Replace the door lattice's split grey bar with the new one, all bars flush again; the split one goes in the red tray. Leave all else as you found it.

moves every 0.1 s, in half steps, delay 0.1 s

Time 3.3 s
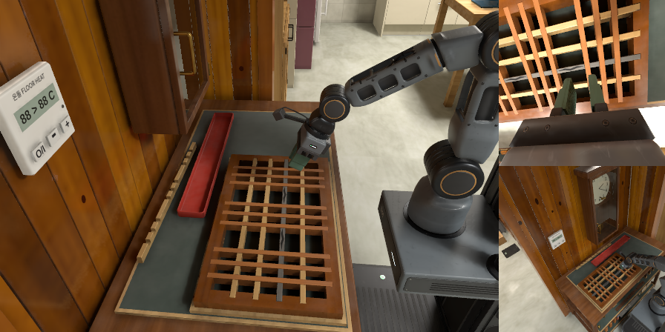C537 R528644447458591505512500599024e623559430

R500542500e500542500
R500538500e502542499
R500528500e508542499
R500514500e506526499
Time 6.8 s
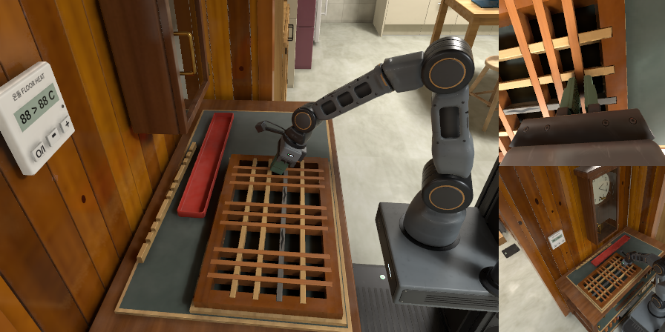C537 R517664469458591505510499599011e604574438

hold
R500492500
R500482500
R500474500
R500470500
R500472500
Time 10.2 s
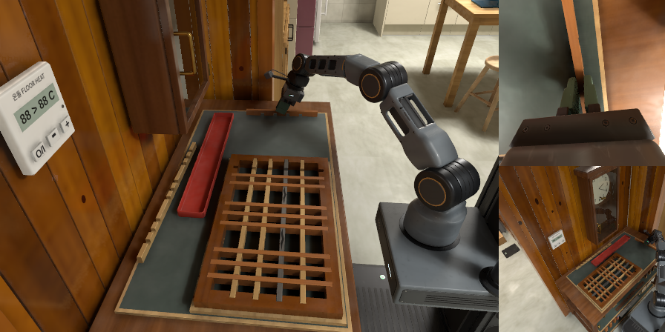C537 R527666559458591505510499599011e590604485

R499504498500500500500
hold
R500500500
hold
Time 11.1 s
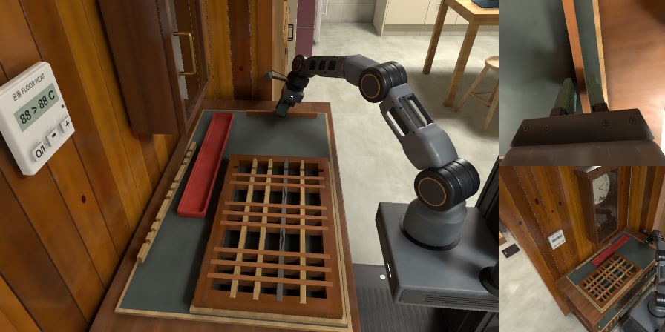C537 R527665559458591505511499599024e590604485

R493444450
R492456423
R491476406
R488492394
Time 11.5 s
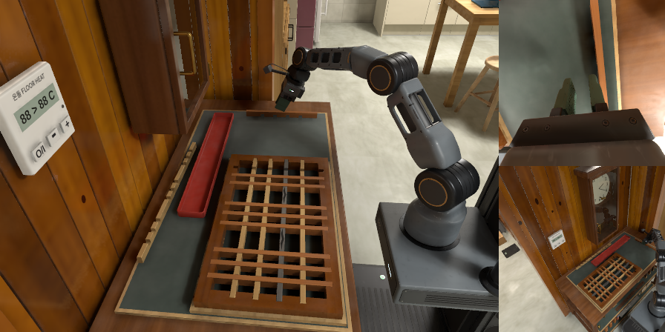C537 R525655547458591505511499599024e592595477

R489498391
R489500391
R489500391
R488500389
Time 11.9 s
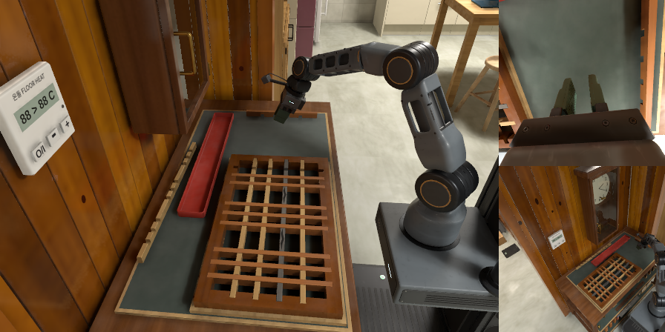C537 R523655524458591506511499599024e596583462

R488500389
R488500389
R488500389
R488500394
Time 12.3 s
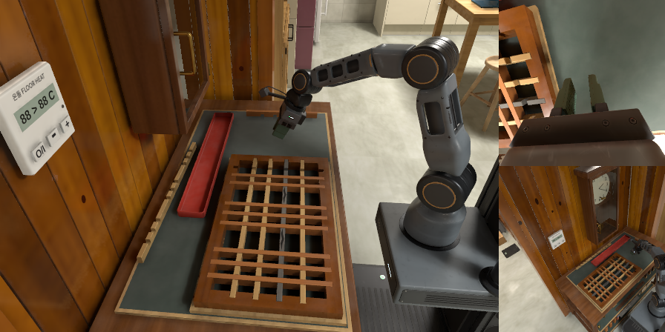C537 R520655501458591506511499599024e601577449

R487500392
R489500391
R490500393
R491504399
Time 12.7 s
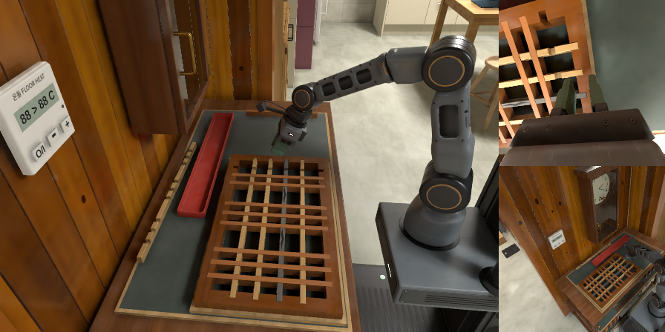C537 R518655478458591506511499599024e606574440

R490510408
R493514433
R496518460
R497512484
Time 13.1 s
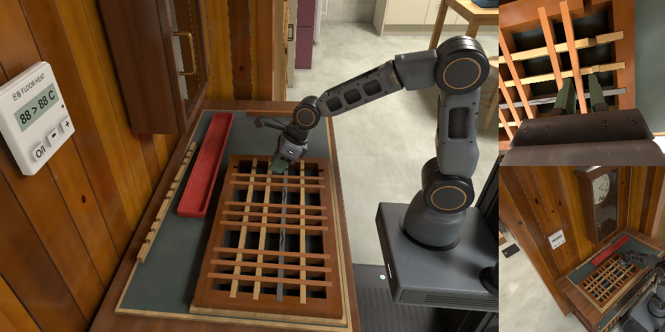C537 R516657461458591506511499599024e609573435

R499506494
hold
hold
R499510503
R499522503
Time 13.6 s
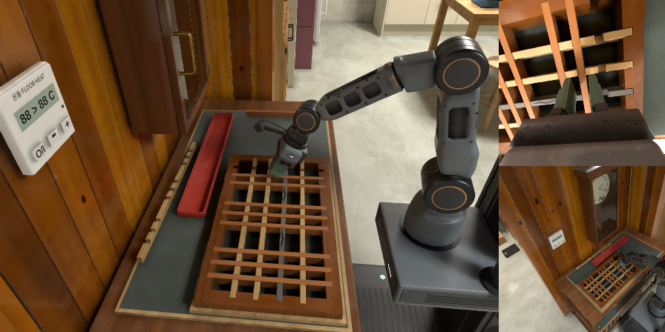C537 R516658460458591505511499599024e608573435

R498528501
R500524500
R500516500
hold
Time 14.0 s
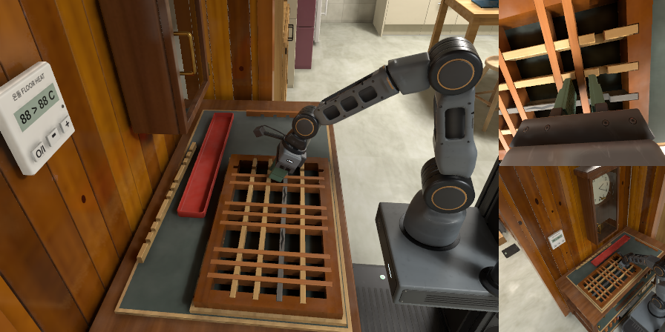C537 R516663460458591505511499599024e605573436

hold
R500500500500500500476
hold
hold
hold
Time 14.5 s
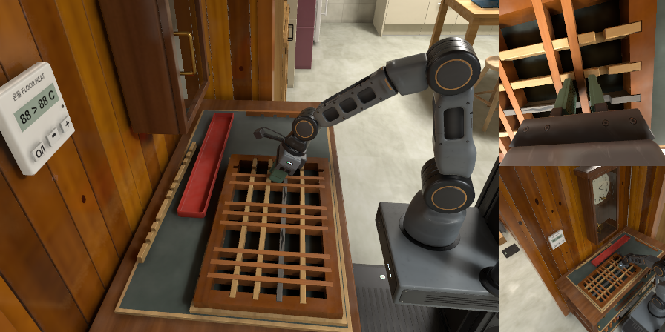C537 R516664460458591505511499599019e605574436

hold
hold
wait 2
R500492500
R500482500
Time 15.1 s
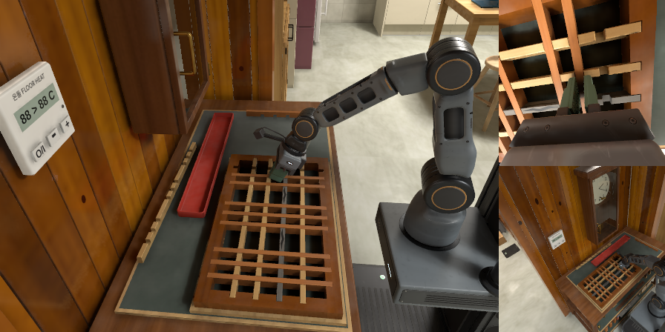C537 R516664460458591505511499599011e605574436

R500472500
R500470500
R500472500
R500478500
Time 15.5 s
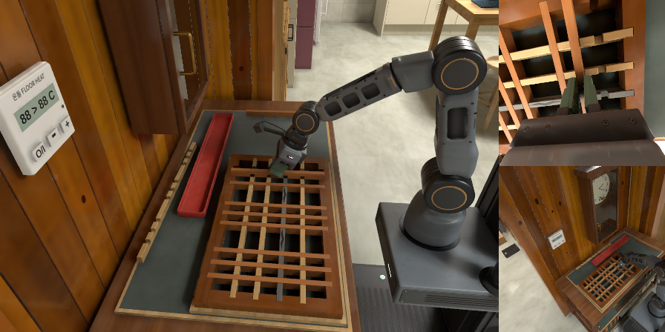C537 R516659460458591505511499599011e607573435

R500488500
hold
hold
hold
R501492513
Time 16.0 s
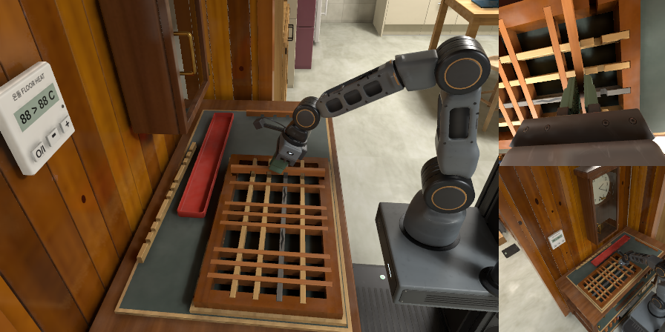C537 R516656460458591505511499599011e609573435

R504482529
R505482557
R508486584
R509494601
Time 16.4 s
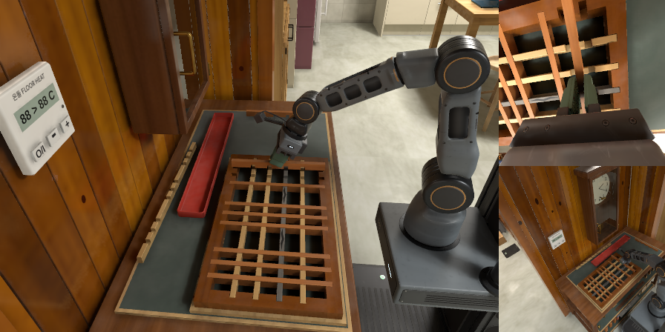C537 R516654466458591505511499599011e609573435

R510498607
R511500609
R512500611
R512500611
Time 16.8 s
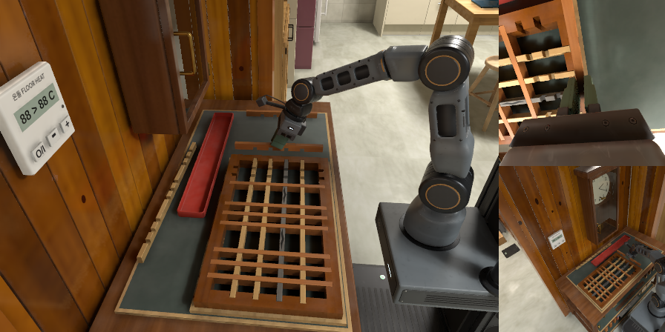C537 R519653488458591505511500599011e604574442

R511500609
R511500609
R511500609
R511500609
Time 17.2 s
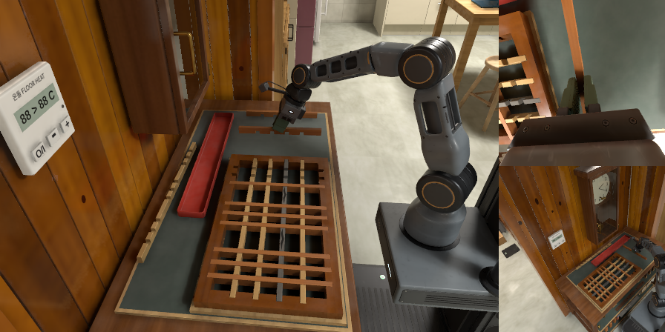C537 R521653511458591505510500599011e599579453

R511500609
R511502609
R511508604
R509524594
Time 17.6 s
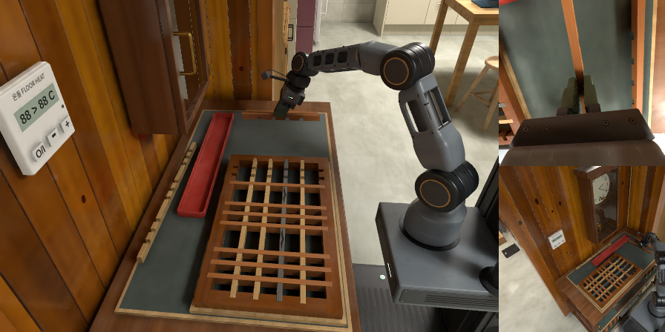C537 R524653534458591505510500599011e594586466

R506542578
R504550549
R503548523
R502534504
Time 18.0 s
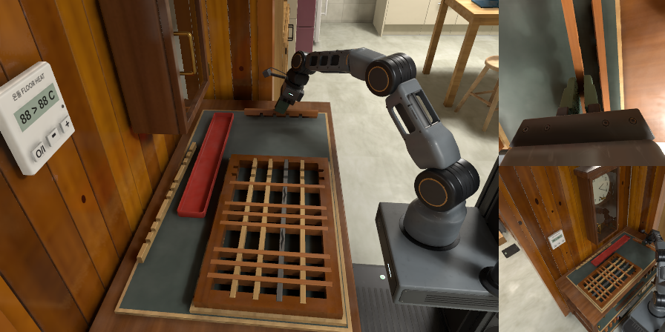C537 R525661550458591504510500599011e591597478

R500524500502500499513
R499514498
R499504498500500500500
R499500498
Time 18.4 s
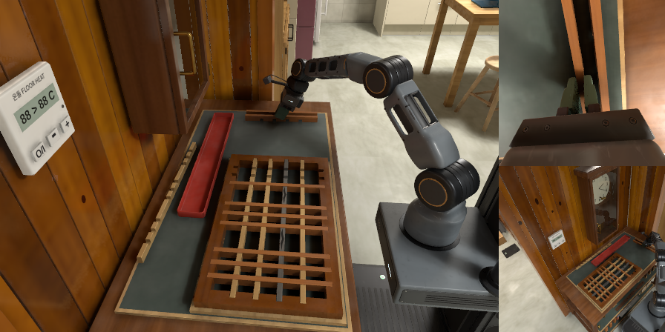C537 R525666551459591505511499599011e590598480

hold
hold
hold
hold
R500484500
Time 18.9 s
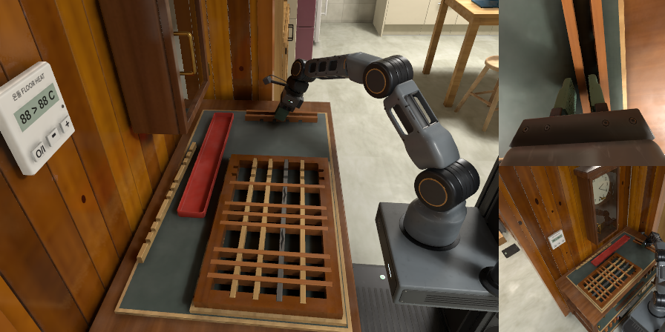C537 R525666551459591505511499599024e590598480

R500468496
R498450475
R495446450
R492460423
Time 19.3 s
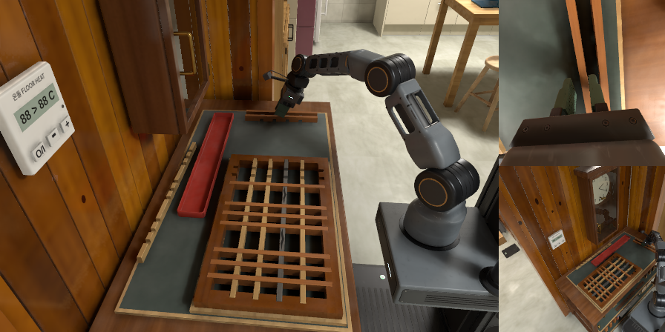C537 R525661549458591505511499599024e591595477

R490480404
R488492394
R489496391
R489500391
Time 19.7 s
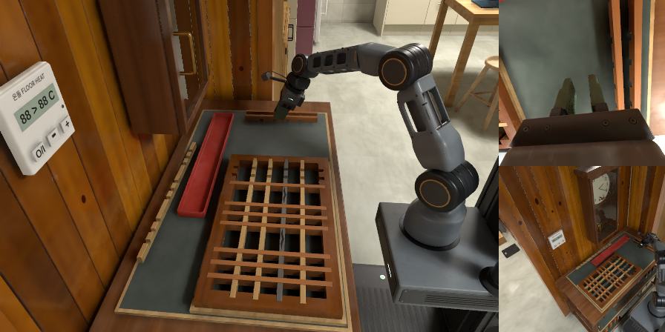C537 R523655530458591506511499599024e595585464

R488500389
R489500391
R489500391
R488500389
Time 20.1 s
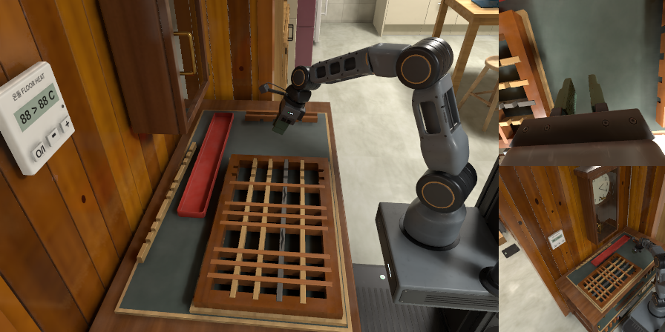C537 R521655507458591506511499599024e600578451

R489500391
R489500391
R489500391
R488500389
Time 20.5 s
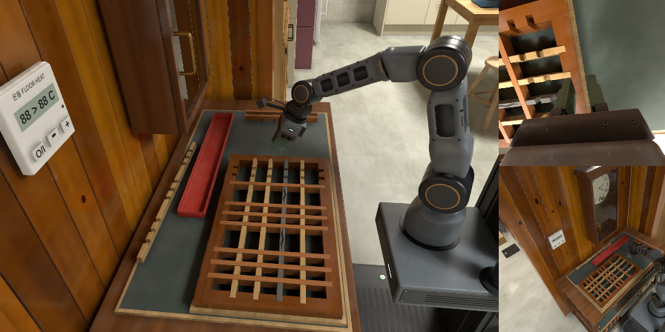C537 R518655484458591506511499599024e605574441

R490500393
R490506397
R490510408
R493514433
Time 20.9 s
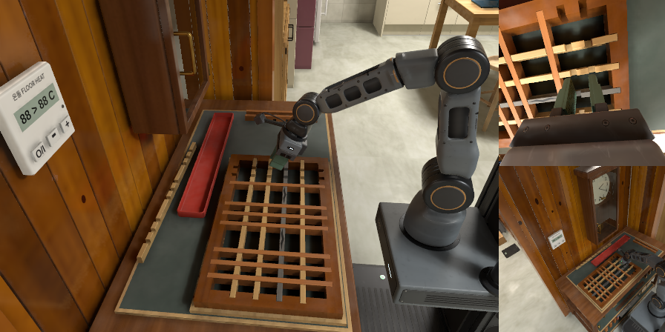C537 R516655461458591506511499599024e609573435

R496516460
R497512484
R499506494
hold
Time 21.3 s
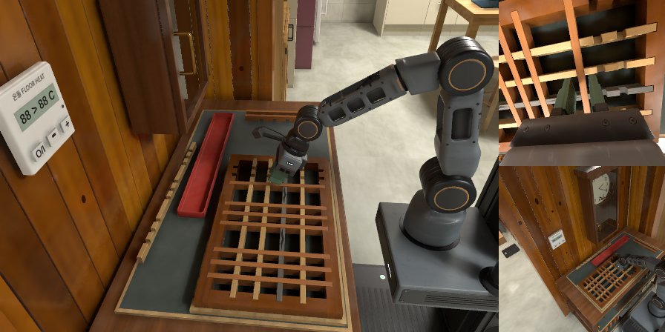C537 R515658451459591505511499599024e609573433

hold
R498510501
R498522501
R500528500
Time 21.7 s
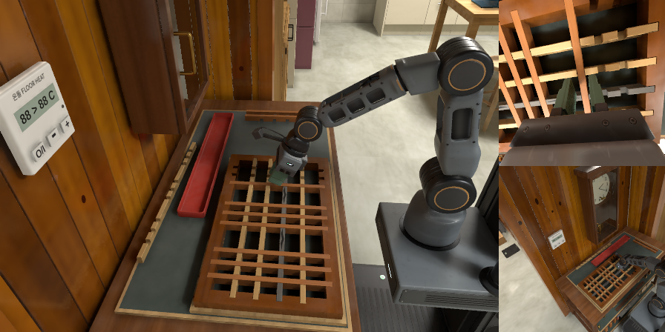C537 R515659451458591505511499599024e608573433

R500526500
R500516500
hold
hold
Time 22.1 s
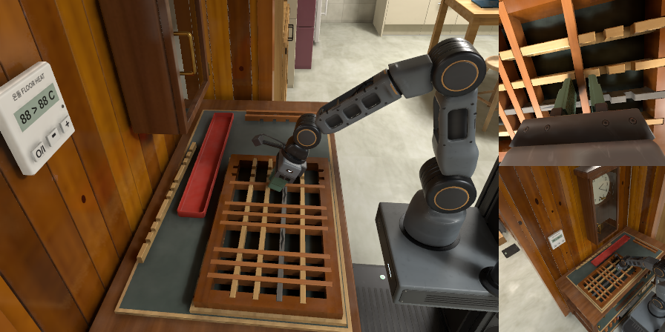C537 R515664451458591505511499599024e606573434

R501500502500500500476
hold
R500500500
hold
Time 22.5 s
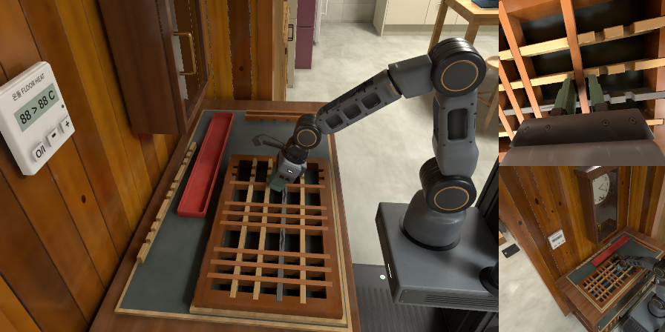C537 R515664451458591505511499599024e606573434

hold
hold
hold
hold
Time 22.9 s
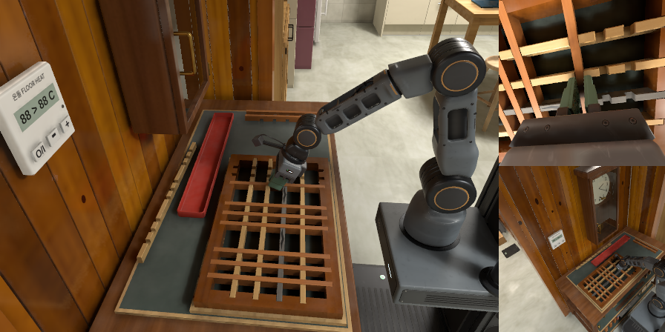C537 R515664451458591505511499599011e606573434

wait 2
R500492500
R500484500
R500474500
R500468500
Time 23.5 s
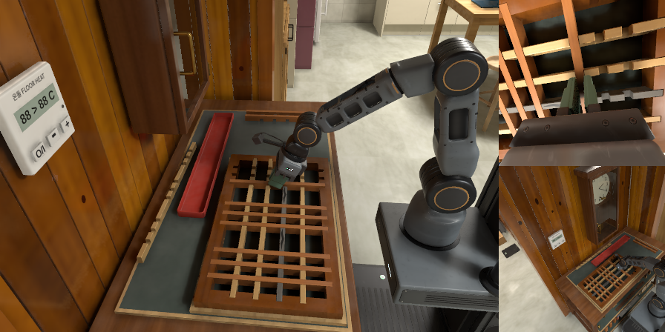C537 R515662451459591505511499599011e606573434

R500470500
R500478500
R498488501
hold
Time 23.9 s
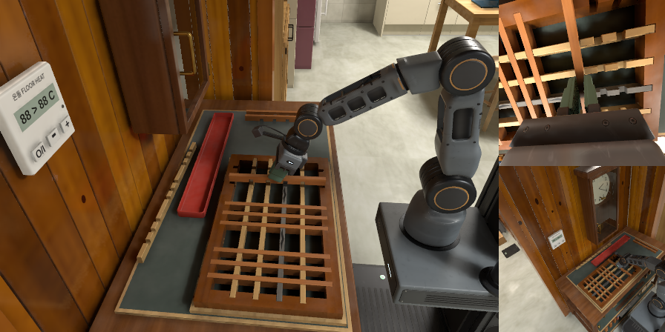C537 R515657451458591505511499599011e609573433

R500500500
hold
R501498502
R501490513
R503484527
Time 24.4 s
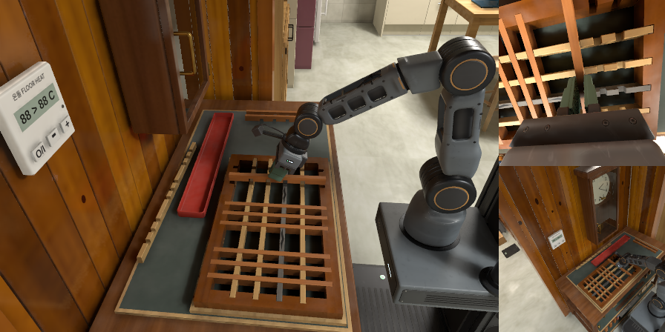C537 R515656451458591505511499599011e610573433

R505484557
R508488584
R510494603
R510498607500500500500
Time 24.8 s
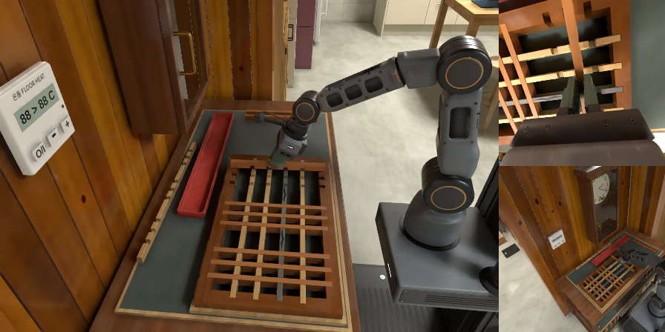C537 R516653468458591505510500599011e609573436

R511498609
R512500611
R512500611
R512500611
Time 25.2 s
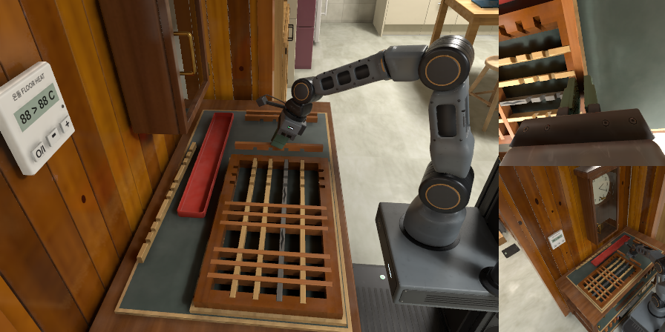C537 R519653488458591504510500599011e605574441

R512500611
R511500609
R509500610
R512500611
